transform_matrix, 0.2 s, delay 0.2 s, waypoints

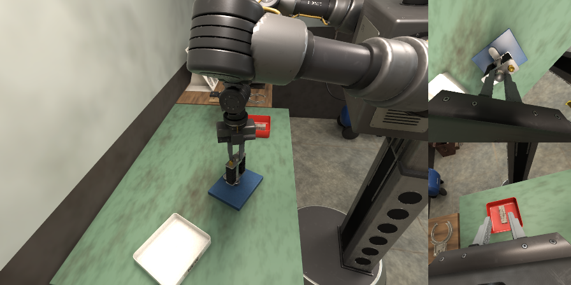R 483 -154 182, -64 -8 -77, -12 99 0, 36. L 439 216 157, 0 0 -100, -92 -39 0, 22. Camera 299 743 640, 29 -73 -62, -94 -32 -7
right matrix: -0.760 -0.122 -0.638 0.483 -0.091 0.993 -0.081 -0.154 0.643 -0.003 -0.766 0.182; gripper: 0.036
left matrix: 0.388 -0.922 0.000 0.439 -0.922 -0.388 -0.001 0.216 0.001 0.000 -1.000 0.157; gripper: 0.022

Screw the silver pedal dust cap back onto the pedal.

right matrix: -0.763 -0.124 -0.635 0.482 -0.096 0.992 -0.078 -0.154 0.639 0.001 -0.769 0.180
left matrix: -0.493 -0.870 0.000 0.438 -0.870 0.493 0.000 0.215 0.001 0.000 -1.000 0.157; gripper: 0.000
